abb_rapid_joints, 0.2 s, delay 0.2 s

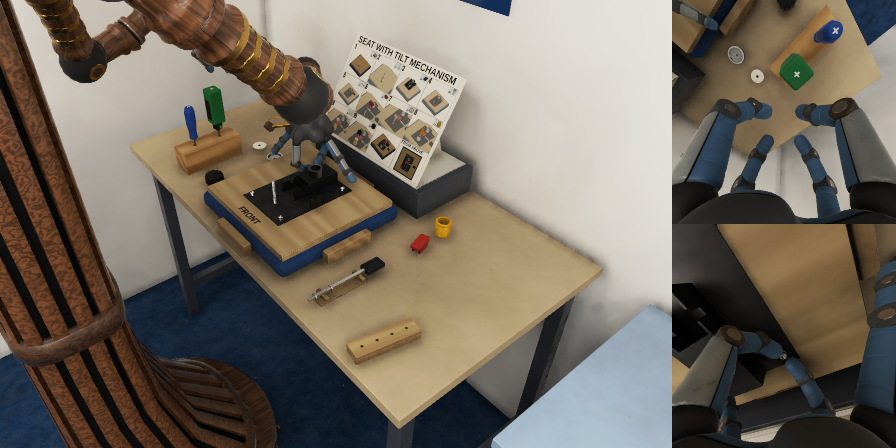R joints -4 43 -72 55 40 -77 43, 627 133 868, 1 -4 -100, 96 26 0, 14, tips 0 -17 163, 142 0 161, 0 17 163, -138 0 165. L joints 75 27 -60 105 25 -115 -3, 567 499 1076, 2 1 -100, -100 -5 -2, 53, tips 0 36 179, 36 0 179, 0 -36 179, -36 0 179. Torso joints 623. Base. Camera -158 -1012 1772, 47 62 -62, 79 -61 -2
T_ROB_R: MoveAbsJ [-4.3,43.1,-72.3,55.5,40.5,-77.4,43.4], vmax, fine, tool0;
T_ROB_R: g_MoveTo 13.8;
T_ROB_R: Set_thumb [0.0,-16.7,162.7];
T_ROB_R: Set_index [141.9,-0.4,161.1];
T_ROB_R: Set_middle [-0.1,16.7,163.1];
T_ROB_R: Set_ring [-137.8,0.0,164.7];
T_ROB_L: MoveAbsJ [74.6,26.7,-60.4,105.0,25.0,-114.9,-2.5], vmax, fine, tool0;
T_ROB_L: g_MoveTo 52.9;
T_ROB_L: Set_thumb [0.0,36.0,178.9];
T_ROB_L: Set_index [36.5,0.0,179.0];
T_ROB_L: Set_middle [0.0,-36.5,179.0];
T_ROB_L: Set_ring [-36.5,0.0,179.0];
Set_torso [623.0];
Set_base [0.0,0.0,0.0];

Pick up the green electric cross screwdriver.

T_ROB_R: MoveAbsJ [-0.4,42.8,-73.2,63.2,39.1,-82.2,46.3], vmax, fine, tool0;
T_ROB_R: g_MoveTo 21.5;
T_ROB_R: Set_thumb [0.0,-20.7,162.8];
T_ROB_R: Set_index [146.1,-0.4,157.9];
T_ROB_R: Set_middle [-0.1,20.5,163.0];
T_ROB_R: Set_ring [-145.2,0.0,157.8];
T_ROB_L: MoveAbsJ [91.4,28.8,-81.2,114.3,31.3,-115.2,5.1], vmax, fine, tool0;
T_ROB_L: Set_index [36.0,0.0,178.4];
T_ROB_L: Set_middle [0.0,-36.0,178.4];
T_ROB_L: Set_ring [-36.0,0.0,178.4];
Set_base [0.1,0.0,0.0];
